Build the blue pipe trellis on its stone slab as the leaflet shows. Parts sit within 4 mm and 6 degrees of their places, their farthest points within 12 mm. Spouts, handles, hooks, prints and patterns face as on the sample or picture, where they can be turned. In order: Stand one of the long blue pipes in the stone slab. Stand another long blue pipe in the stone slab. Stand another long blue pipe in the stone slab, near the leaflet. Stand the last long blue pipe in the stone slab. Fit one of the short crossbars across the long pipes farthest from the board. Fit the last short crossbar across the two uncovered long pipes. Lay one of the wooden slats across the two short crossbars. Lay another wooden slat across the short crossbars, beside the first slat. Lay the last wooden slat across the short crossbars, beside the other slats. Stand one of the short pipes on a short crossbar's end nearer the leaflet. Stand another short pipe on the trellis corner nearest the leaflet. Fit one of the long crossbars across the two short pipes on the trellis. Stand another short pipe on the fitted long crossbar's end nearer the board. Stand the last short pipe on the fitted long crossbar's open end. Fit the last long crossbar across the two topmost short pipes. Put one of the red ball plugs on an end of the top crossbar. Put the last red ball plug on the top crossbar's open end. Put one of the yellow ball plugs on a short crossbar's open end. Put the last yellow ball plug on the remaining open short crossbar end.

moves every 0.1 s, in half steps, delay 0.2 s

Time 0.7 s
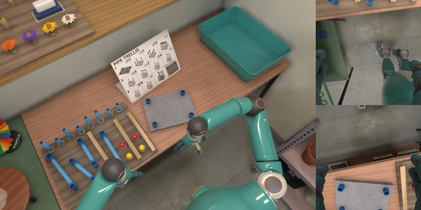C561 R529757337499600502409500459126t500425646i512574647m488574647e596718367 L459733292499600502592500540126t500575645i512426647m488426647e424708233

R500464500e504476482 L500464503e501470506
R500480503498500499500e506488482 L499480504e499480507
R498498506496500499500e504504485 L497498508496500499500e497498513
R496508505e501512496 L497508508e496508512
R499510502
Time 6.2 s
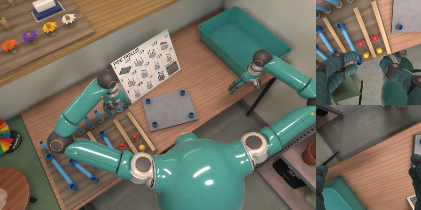C561 R603749410500600501402500483126t500425646i512574647m488574647e659708362 L448727371500600501599500517034t500527645i512475646m488475646e401703323

L446556529500486500500
L440564533500484500500
L437568534500484500500
L437568536502484501500
L435568535502482501500
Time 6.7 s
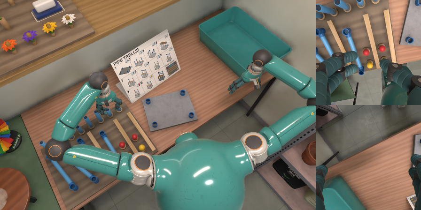C561 R603749410500600501402500483126t500425646i512574647m488574647e659708362 L433742379500600500595500530034t500527645i512475646m488475646e398707317

L435568535500482500500
L437568536499482502500
L438568536501482503500
L437566534502484501500
L443558530502486501500
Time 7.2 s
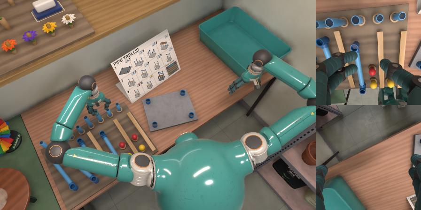C561 R603749410500600501402500483126t500425646i512574647m488574647e659708362 L416761389500600500589500546034t500527645i512475646m488475646e397713317

L455548524500488500500
L468536519500490500500
L479524513501494503500
L489512506
hold
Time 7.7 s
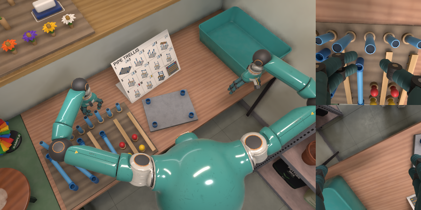C561 R603749410500600501402500483126t500425646i512574647m488574647e659708362 L405773395500600500584500555034t500527645i512475646m488475646e397718321

hold
hold
L503514508501500498500
L506530516e503504514
L505544513501502498500e502510512
L502546505
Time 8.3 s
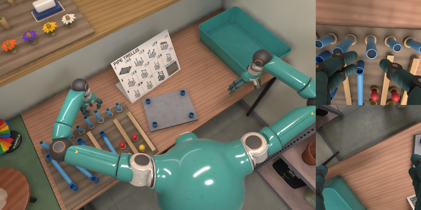C561 R603749410500600501402500483126t500425646i512574647m488574647e659708363 L405776397500600500584499555034t500527645i512475646m488475646e397719322

L500540500
L500526500
L500514500
hold
hold
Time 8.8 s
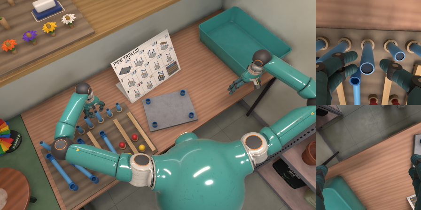C561 R603749410500600501402500483126t500425646i512574647m488574647e659708362 L405785398501600501584499554034t500527645i512475646m488475646e397721323

hold
Lt500492500i500508500m500508500
Lt500489500i500511500m500511500
Lt500488500i500511500m500511500
Lt500497499i500502499m500502499
Lt500488495i500509497m500509497
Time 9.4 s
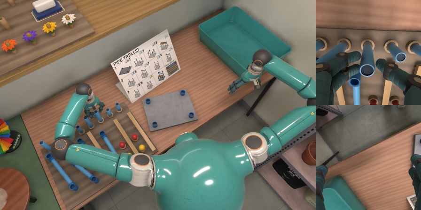C561 R603749410500600501402500483126t500425646i512574647m488574647e659708362 L405785398501600501584499554017t500517645i512484646m488483647e397721323

Lt500478489i500517493m500517493
Lt500473485i500522490m500522490
hold
Lt500474486m500522490
hold
hold
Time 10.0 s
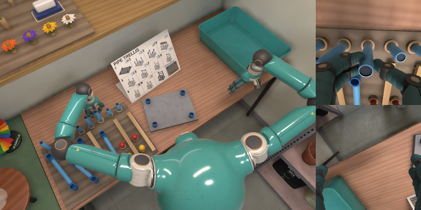C561 R603749410500600501402500483126t500425646i512574647m488574647e659708362 L405785398501600501584499554012t500514644i512486645m488485646e397721323

L502488501
L502474501
L500462500
L500456500
L500442500
L504430502
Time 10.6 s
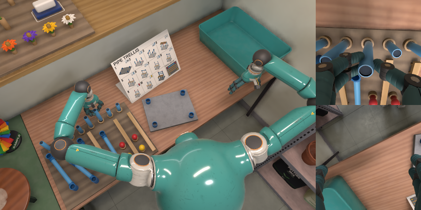C561 R603749410500600501402500483126t500425646i512574647m488574647e659708362 L406778398501600501584499554012t500514644i512486645m488485646e397719323

L521420502500498500500
L545422502
L575452504
L598488506
L610508509
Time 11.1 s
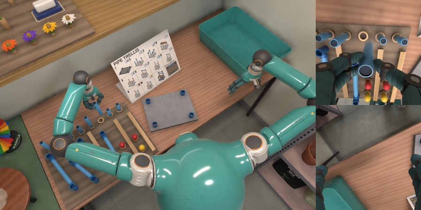C561 R603749410500600501402500483126t500425646i512574647m488574647e659708362 L415760398501600501584499555012t500514644i512486645m488485646e398715326

L609512510e516504548
R500500500 L607514514
L608514518
L606514522
L605514524500498500500
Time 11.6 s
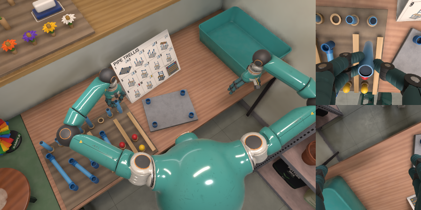C561 R603749410500600501402500483126t500425646i512574647m488574647e659708363 L444763401501600501584499555011t500514644i512486645m488485646e403718340

L604514526
L605514530
L603516534
L601514539e570504570
L600514541
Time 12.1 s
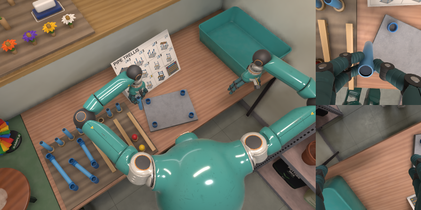C561 R603749410500600501402500483126t500425646i512574647m488574647e659708363 L473767409500600500583500556011t500514644i512486645m488485646e417722360

L598514545
L597516547
L596514550
L594512554502500501500
L591514557
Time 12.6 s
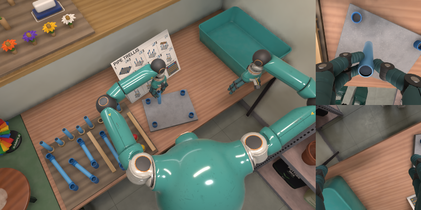C561 R603749410500600501402500483126t500425646i512574647m488574647e659708363 L500771421501600500583500556011t500514644i512486645m488485646e440723377

L590512559
L585512561
L574510556t500475487i500521491m500523490
L561508546
L544506534
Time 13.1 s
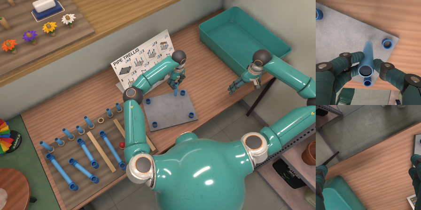C561 R603749410500600501402500483126t500425646i512574647m488574647e659708363 L524774437500600499583500556011t500514644i512486645m488485646e470724385

L529504524
L514502513502498501500
hold
hold
hold
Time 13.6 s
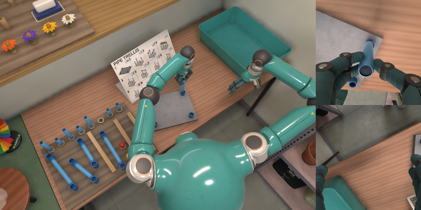C561 R603749410500600501402500483126t500425646i512574647m488574647e659708362 L531775442500600500583500556011t500514644i512486646m488485646e484723384

L502502501
L506504501499500502500
L509504500497500503500
L509504500
L504512500
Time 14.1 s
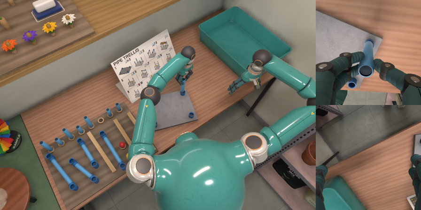C561 R603749410500600501402500483126t500425646i512574647m488574647e659708362 L532776442499600499583502556011t500514644i512486646m488485646e486723384

L500518500
L500524500
L502526501
L502518501
L500512500
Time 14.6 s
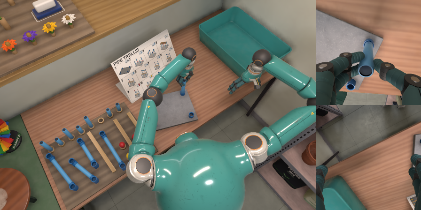C561 R603749410500600501402500483126t500425646i512574647m488574647e659708362 L532780442499600498583502556011t500514644i512486646m488485646e487726384

hold
hold
L500514500
L500520500
L500524500
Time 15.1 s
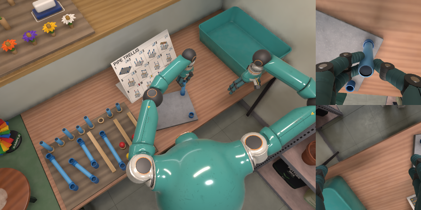C561 R603749410500600501402500483126t500425646i512574647m488574647e659708362 L533782442499600498583502556011t500514644i512486646m488485646e487726384

L500524500
L500518500
hold
hold
L500506500t500481491i500516493m500518492
L500500500t500493498i500506498m500506498
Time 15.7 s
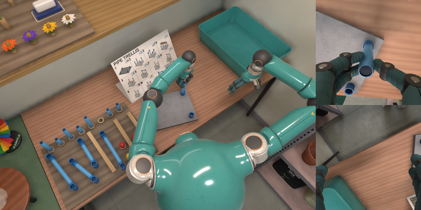C561 R603749410500600501402500483126t500425646i512574647m488574647e659708362 L533784442499600499583502556011t500514644i512486646m488485646e487728384

Lt500501500i500499500m500499500
L500500500t500502500i500498500m500498500
Lt500503500i500497500m500497500
L500498500t500503500i500496500m500496500
L500486500t500509500i500491500m500492500
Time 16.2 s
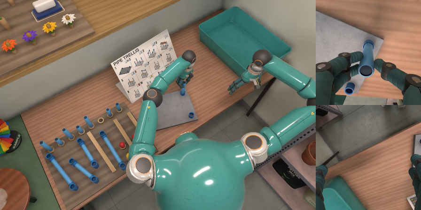C561 R603749410500600501402500483126t500425646i512574647m488574647e659708362 L533784442499600498583502556017t500517645i512484646m488483646e487728384

L500470500
L500456500t500506501i500494501
L496448500m500498501
L477448497
L454456495
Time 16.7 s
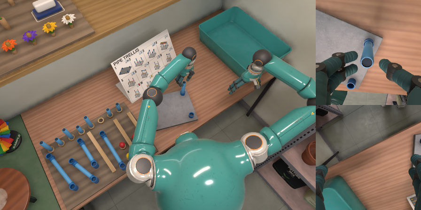C561 R603749410500600501402500483126t500425646i512574647m488574647e659708362 L532775442499600498583502556034t500526645i512475647m488475646e487723384

L425472491
L404488489
L396500488
L397504486
L397506481
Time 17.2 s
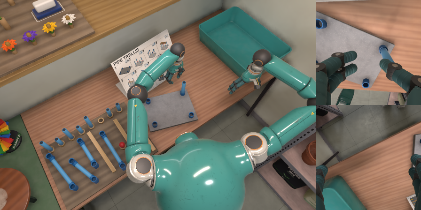C561 R603749410500600501402500483126t500425646i512574647m488574647e659708362 L512768440499600499583501556035t500527646i512474647m488475647e464720384

L398506479498500499500
L398506478
L399504476
L398504473
L400504469
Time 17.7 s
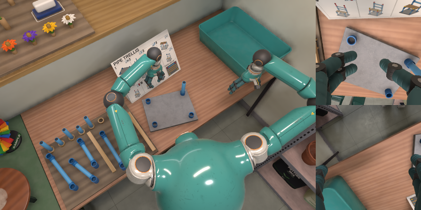C561 R603749410500600501402500483126t500425646i512574647m488574647e659708362 L484769434499600499583501556035t500527646i512474647m488475647e439722376

L401506468
L401504466
L402504464
L404504460501500498500
L405506458
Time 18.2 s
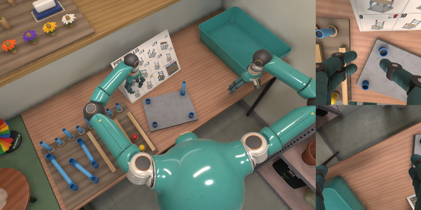C561 R603749410500600501402500483126t500425646i512574647m488574647e659708362 L456770426499600499583501556035t500527646i512474647m488475647e419722362

L405504457
L406504455
L408504451
L409504449
L410504446
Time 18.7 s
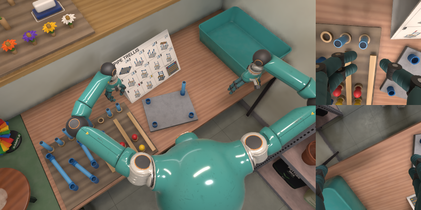C561 R603749410500600501402500483126t500425646i512574647m488574647e659708362 L430772413500600500583500556035t500527646i512474647m488475647e405721343

L411504444
L414504443
L414504441
L416502442501500498500
L427502447
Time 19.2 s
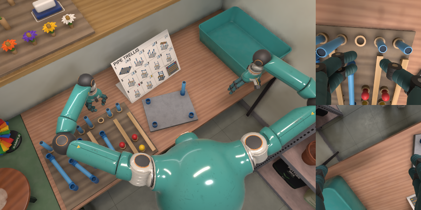C561 R603749410500600501402500483126t500425646i512574647m488574647e659708362 L406773398500600500583500556035t500527646i512474647m488475647e397717324

L441502455
L457502468
L470502478
L483502488
hold
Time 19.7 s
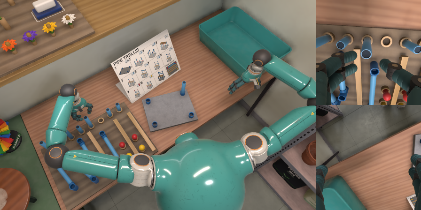C561 R603749410500600501402500483126t500425646i512574647m488574647e659708362 L392773388500600501583499556035t500527646i512474647m488475647e396714312

hold
hold
L506516507
L510532513500502500500
L507544509
L502544505
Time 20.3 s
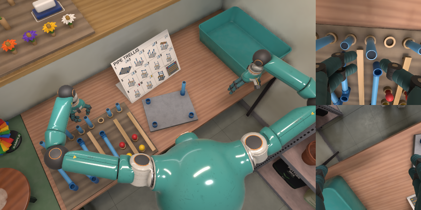C561 R603749410500600501402500483126t500425646i512574647m488574647e659708362 L392776388500600501583499556035t500527646i512474647m488475647e396715313

L500538500
L500528500
L501514498
L500504500
hold
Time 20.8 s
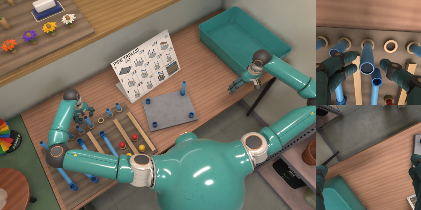C561 R603749410500600501402500483126t500425646i512574647m488574647e659708362 L392785389501600500583499556035t500527646i512474647m488475647e396718314

hold
Lt500496500i500505500m500505500
Lt500488500i500513500m500513500
Lt500488500m500513500
Lt500497499i500503499m500503499
Lt500488495i500510496m500510496
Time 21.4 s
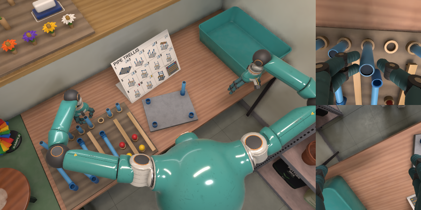C561 R603749410500600501402500483126t500425646i512574647m488574647e659708362 L392786389500600501583499556017t500518646i512483647m488484647e395718314

Lt500477488i500517492m500518492
Lt500471485i500522490m500523490
Lt500473485
Li500522491m500522490
Lt500474486
Li500522490
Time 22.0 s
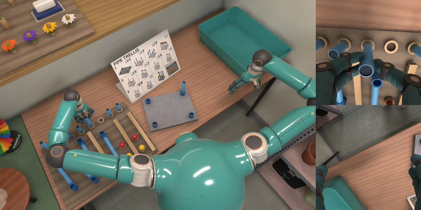C561 R603749410500600501402500483126t500425646i512574647m488574647e659708362 L392785389500600501583499556011t500514644i512486646m488486646e395718314

L500498500
L500488500
L500476500
L502466501
L506460501
L531462505
L560472507
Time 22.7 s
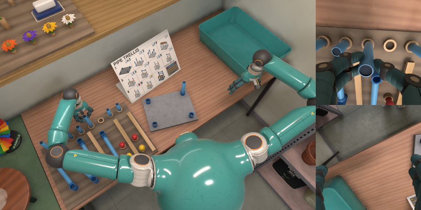C561 R603749410500600501402500483126t500425646i512574647m488574647e659708362 L392780389500600501583499556011t500514644i512486646m488486646e396716314

L588484508
L604490511e503498519
L611494511e505500533
L611496511
L611498511
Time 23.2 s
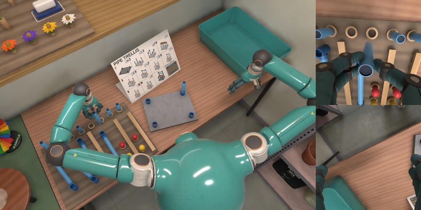C561 R603749410500600501402500483126t500425646i512574647m488574647e659708363 L413774391500600501583500556011t500514644i512486646m488486646e397715318

L611494511
L612496509
L611496511
L611498511
L611496511e536508577
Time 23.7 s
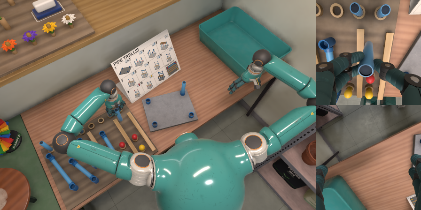C561 R603749410500600501402500483126t500425646i512574647m488574647e659708363 L443773393500600500583500556011t500514644i512486646m488486646e400719334

L611496511
L611496511
L611498511
L609496510
L610496509
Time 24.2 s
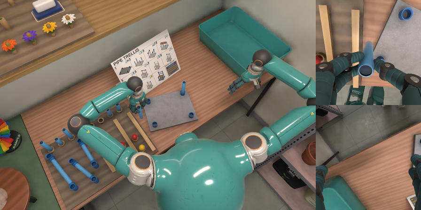C561 R603749410500600501402500483126t500425646i512574647m488574647e659708363 L474772396500600500583500556011t500514644i512486646m488486646e414722356

L612496509
L611496511e588492564
L611496511
L611496511
L609498510502500501500
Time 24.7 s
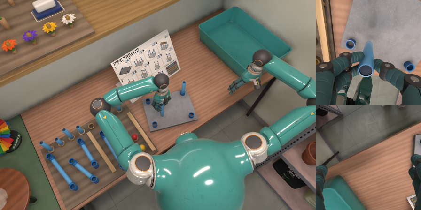C561 R603749410500600501402500483126t500425646i512574647m488574647e659708363 L504771399500600500583500556011t500514644i512486646m488486646e436722375

L609496510
L607498510
L594506508
L576514507
L550520504
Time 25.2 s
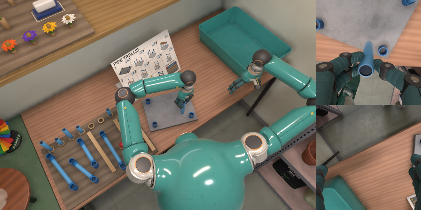C561 R603749410500600501402500483126t500425646i512574647m488574647e659708363 L533770401499600500583501556011t500514644i512486646m488486646e463721384

L531522505
L514514502
hold
hold
hold
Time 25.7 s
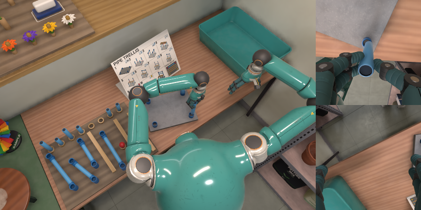C561 R603749410500600501402500483126t500425646i512574647m488574647e659708363 L544775402500600500583500556011t500514644i512486646m488486646e471722385

L496502500
L496506500499500502500
L494508499497500503500
L496508498
L496512498
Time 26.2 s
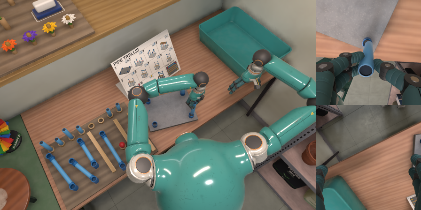C561 R603749410500600501402500483126t500425646i512574647m488574647e659708363 L543775402499600499583501556011t500514644i512486646m488486646e471723385

L498516499
L500522500
L500526500
L500518500
hold
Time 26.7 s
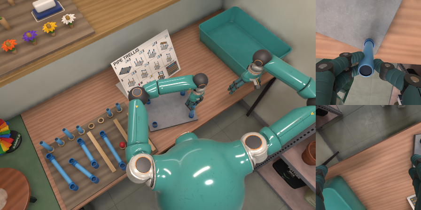C561 R603749410500600501402500483126t500425646i512574647m488574647e659708363 L543780402499600498583502556011t500514644i512486646m488486646e470725385

L500506500
hold
L500506500
L500512500
L500518500
L501522498
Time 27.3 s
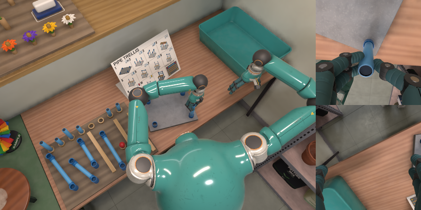C561 R603749410500600501402500483126t500425646i512574647m488574647e659708363 L543781402499600498583502556011t500514644i512486646m488486646e470726385

L501522498
L501516498t500475487m500523489
L500514500499500502500
hold
hold
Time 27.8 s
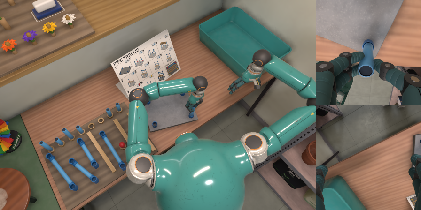C561 R603749410500600501402500483126t500425646i512574647m488574647e659708363 L543784402499600499583502556011t500514644i512486646m488486646e471728385

L498506499t500481491i500517493m500517493
L498500499t500493497i500506498m500506498
L497498501t500501500i500499500m500499500
Lt500502500i500498500m500498500
Lt500502500i500497500m500497500
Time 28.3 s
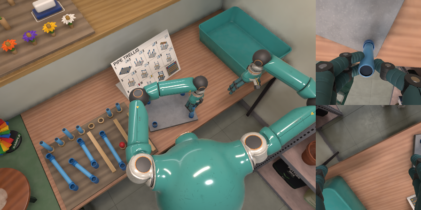C561 R603749410500600501402500483126t500425646i512574647m488574647e659708363 L543784402498600498583503556014t500516644i512485646m488485646e471727385

L500498500t500503500i500496500m500496500
L500486500t500509500i500491500m500491500
L500470500
L500456500t500506500
L496448498t500502501
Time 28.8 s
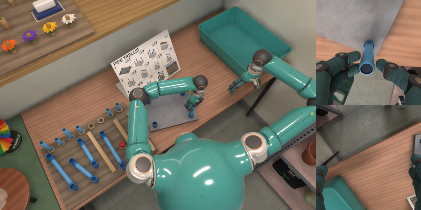C561 R603749410500600501402500483126t500425646i512574647m488574647e659708363 L542780402498600498583503556030t500524645i512477646m488477646e471726385

L478448495500498500500
L454454491
L426468485500498500500
L403484482500496500500
L395496480498496499500
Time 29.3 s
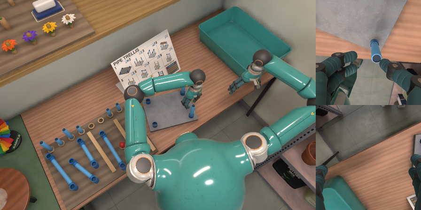C561 R603749410500600501402500483126t500425646i512574647m488574647e659708363 L533768400498600499582502557034t500526646i512475646m488475646e461719384

L393500480498498499500
L394500478498498499500
L394500478500496500500
L395502480
L395502480497498501500
